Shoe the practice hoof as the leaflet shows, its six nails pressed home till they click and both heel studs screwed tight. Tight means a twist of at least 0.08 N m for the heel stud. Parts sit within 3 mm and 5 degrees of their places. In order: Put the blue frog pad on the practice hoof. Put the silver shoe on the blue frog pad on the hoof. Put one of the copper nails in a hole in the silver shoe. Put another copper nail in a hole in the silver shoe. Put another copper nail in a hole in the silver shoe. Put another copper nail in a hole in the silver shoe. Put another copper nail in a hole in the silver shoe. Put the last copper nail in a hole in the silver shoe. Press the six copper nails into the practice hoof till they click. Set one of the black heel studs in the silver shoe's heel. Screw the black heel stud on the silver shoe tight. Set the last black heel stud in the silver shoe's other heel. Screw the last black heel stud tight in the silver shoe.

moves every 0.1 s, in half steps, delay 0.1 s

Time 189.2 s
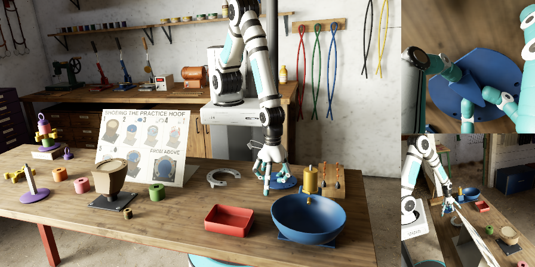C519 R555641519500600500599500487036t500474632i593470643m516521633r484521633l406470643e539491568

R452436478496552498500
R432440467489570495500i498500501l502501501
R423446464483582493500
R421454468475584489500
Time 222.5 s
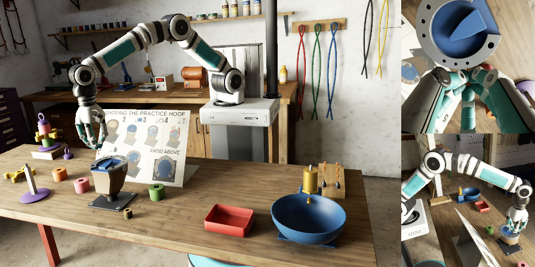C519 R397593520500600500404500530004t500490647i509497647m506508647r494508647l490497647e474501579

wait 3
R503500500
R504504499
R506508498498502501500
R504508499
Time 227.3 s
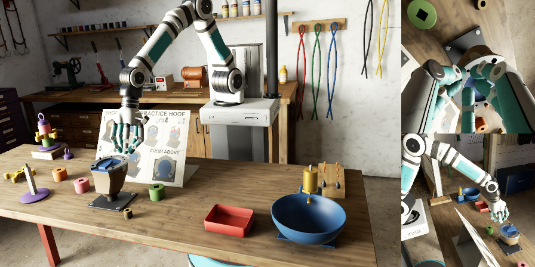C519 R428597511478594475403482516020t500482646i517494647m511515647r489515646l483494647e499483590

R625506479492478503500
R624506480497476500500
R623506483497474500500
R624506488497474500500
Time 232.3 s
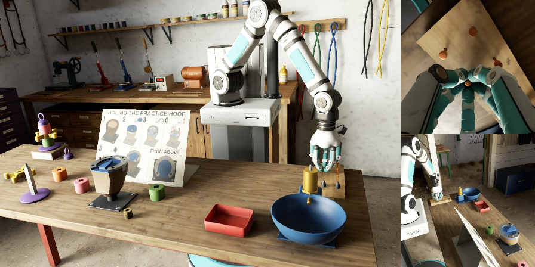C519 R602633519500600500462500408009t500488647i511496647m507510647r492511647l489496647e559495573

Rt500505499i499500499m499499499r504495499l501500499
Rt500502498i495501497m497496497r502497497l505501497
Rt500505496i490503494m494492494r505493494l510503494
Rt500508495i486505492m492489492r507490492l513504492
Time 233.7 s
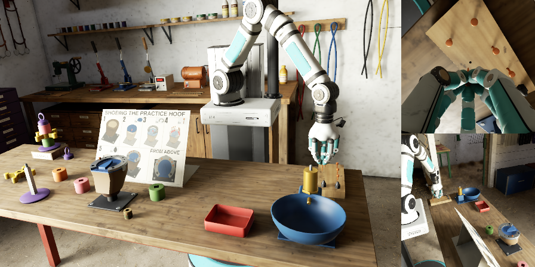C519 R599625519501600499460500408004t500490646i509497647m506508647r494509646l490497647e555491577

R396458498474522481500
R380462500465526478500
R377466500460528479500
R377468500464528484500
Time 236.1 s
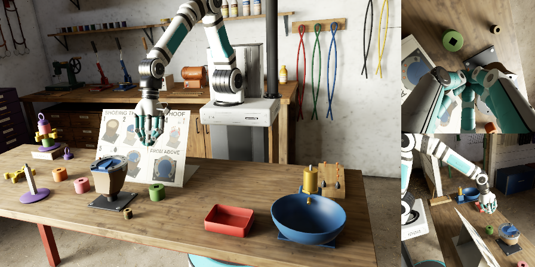C519 R442591512487597481402490519004t500490646i509497647m506508646r494508646l490497647e507479596

R395496494527518479500
R416504496517514486500
R448514500508508494500
R478514501
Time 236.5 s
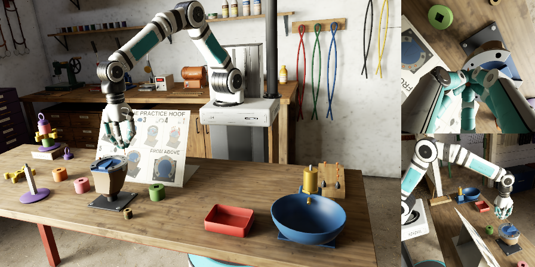C519 R422592511500600499404500529004t500490646i509497647m506508646r494508646l490497647e489491581

hold
hold
R501498502i487505492m493491494
hold
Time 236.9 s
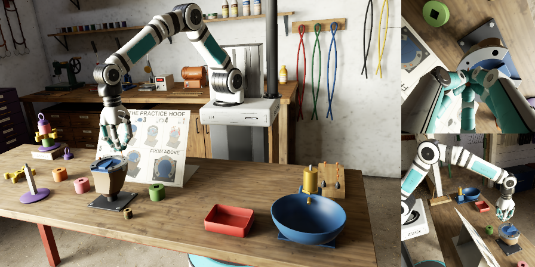C519 R421594511500600500404500530004t500490646i509497647m506508646r494508646l490497647e486493579

R500500500
R503502498
R505506497502502499500
R504508499
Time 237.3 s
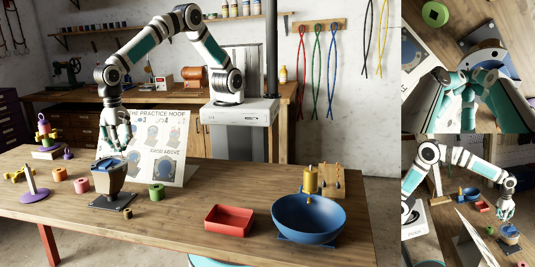C519 R421594510500600500404500530004t500490646i509497647m506508647r494508646l490497647e486493579

R503508500
R500508503
R498508504
R499506506
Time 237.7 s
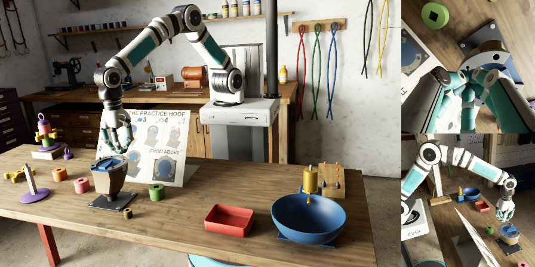C519 R421596510500600500405500530004t500490646i509497647m506508647r494508646l490497647e486494578

R499504506
R500504503
R501504502
R501504502
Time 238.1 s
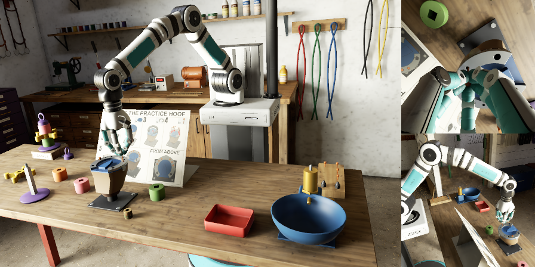C519 R421598510500600500405500530004t500490646i509497647m506508647r494508646l490497647e485494578

R501504502
R501504502
R501506502
R501508502
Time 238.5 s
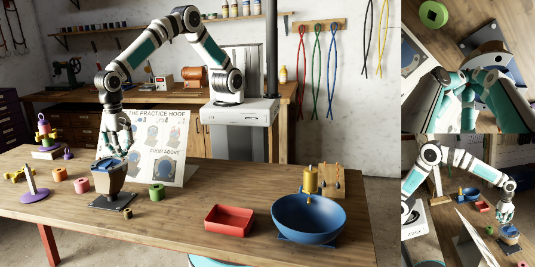C519 R421599510500600500405500530004t500490646i509497647m506508647r494508646l490497647e485494577

R500508503
R500508503
R500510503
R501510502
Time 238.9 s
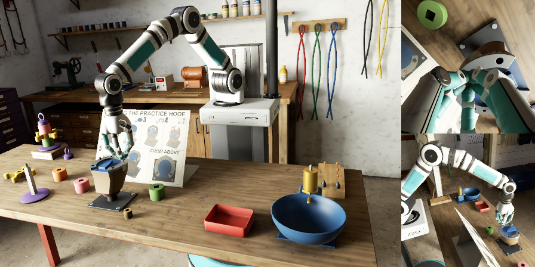C519 R421602511500600500405500530004t500490646i509497647m506508647r494508646l490497647e484495577

R501510502
R501508502
hold
hold
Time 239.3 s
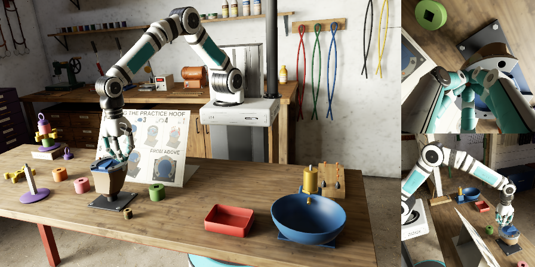C519 R421604511500600500405500530004t500490646i509497647m506508647r494508646l490497647e484496576

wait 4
R502498503
hold
hold
R501498502
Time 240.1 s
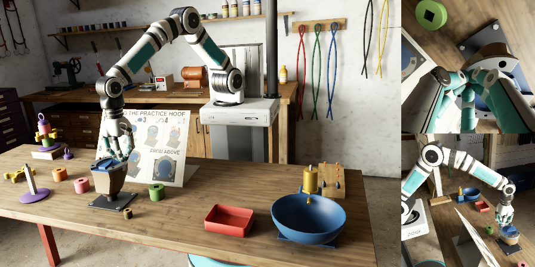C519 R421604511500600500405500530004t500490646i509497647m506508647r494508646l490497647e484495576

Rt500505497i490503494m494493495r504494496l510503495
Rt500502499i497501498m498498498r501498499l503501498
Rt500499500i501500500m501500500r500501500l499500500
Rm501500500
Rt500499500m501500500r500500499
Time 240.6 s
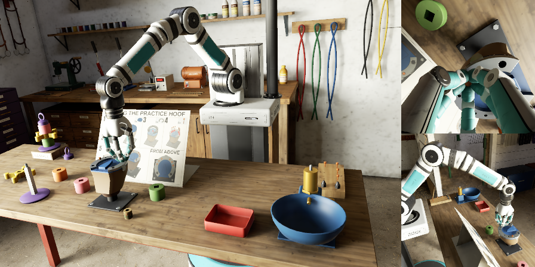C519 R421604511500600500405500530006t500489646i510497647m507509647r493509647l489497647e484495576

Ri501500500m500501500r499501500l499500500
Rt500498499i502499499m501502499r498502499l498499499
Ri502499499l498499499
Rt500499500i503499500m501502500r499501500
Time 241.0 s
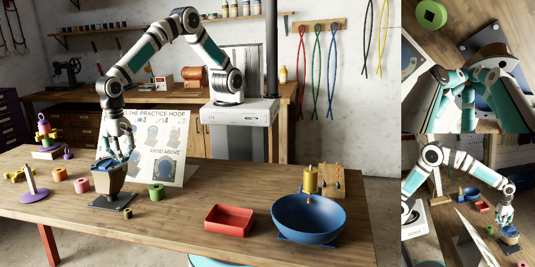C519 R421604511500600500405500530010t500487646i512496647m508510647r492511647l488496647e484495576

Rt500499501i502500500
R501494502i501500500
R504476502
R514458502498498501500t500498500i501499500m501501500r499501500l498499500
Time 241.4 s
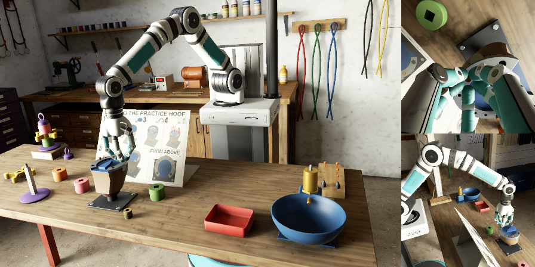C519 R421603511500600500405500530013t500486647i514496647m509512647r491512647l486496646e484495576

R545456505493494505500t500496500i503499500m502503500r498503500l497499500
R581464506487488512500t500497500l497499500
R601476507477486519500
R605486509469484525500
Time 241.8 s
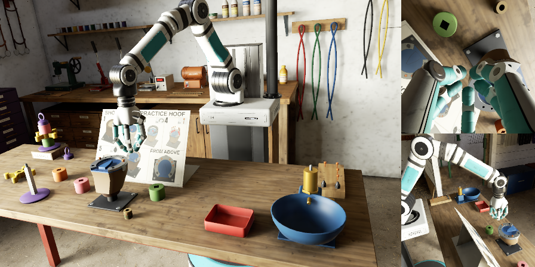C519 R433595511494600493403496524019t500482647i516495647m510514647r490514646l484495646e493488583

R611494511464482526500
R620498513463480524500
R624502512472478515500
R624504512483476507500
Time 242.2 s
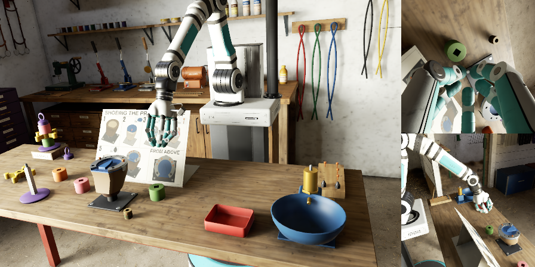C519 R458594512478591466403482514020t500482647i517495647m511515647r489515647l483495646e513477601

R621506512494476502500
R621508512497474500500
R621510512499472498500
R623512513500470497500
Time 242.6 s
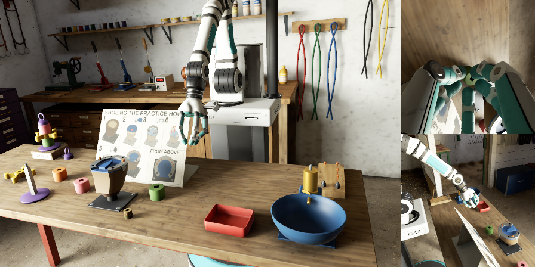C519 R485595514483589457402480496020t500482647i517495647m511515647r489515647l483495646e522475613

R623512513500468497500
R620512513502466499500
R621512514503466498500
R621514514505466497500
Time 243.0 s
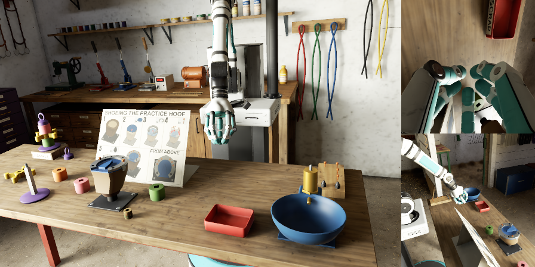C519 R512598517494589454406480473020t500482647i517495647m511515647r489515647l483495646e524475621

R623516513505466497500
R623516513503464498500
R622516516503464498500
R622518519503464498500
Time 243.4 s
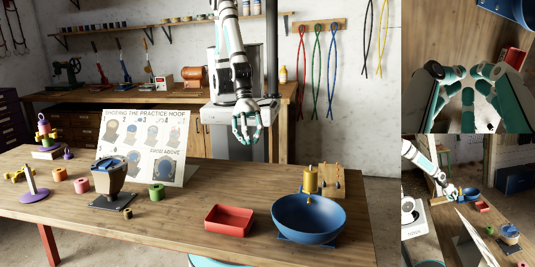C519 R538601520506590456416481450020t500482647i517495647m511515647r489515647l483495646e523475620

R622520519502464499500
R620520517500466497500
R620520517508466501500
R622522519520468508500
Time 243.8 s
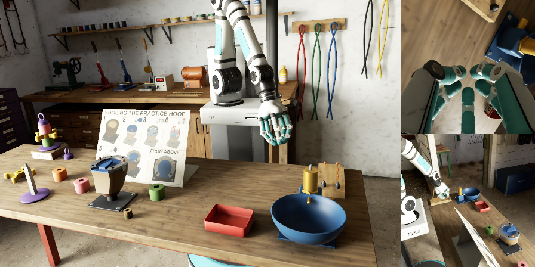C519 R565606524517590460431482430020t500482647i517495647m511515647r489515647l483495646e525475614

R625524516533470516500
R625526516542470524500
R616528515540474525500
R604530514532478521500
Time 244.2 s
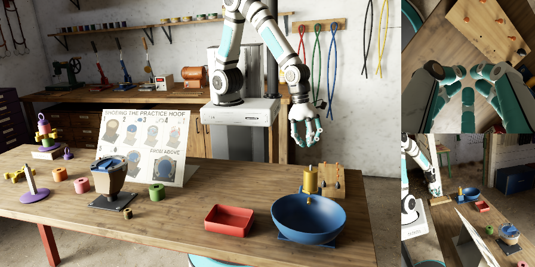C519 R591611528509599487451493413020t500482647i517495647m511515647r489515647l483495646e538478597

R578530513520482515500
R550526511510488507500
R525516507
R510506503
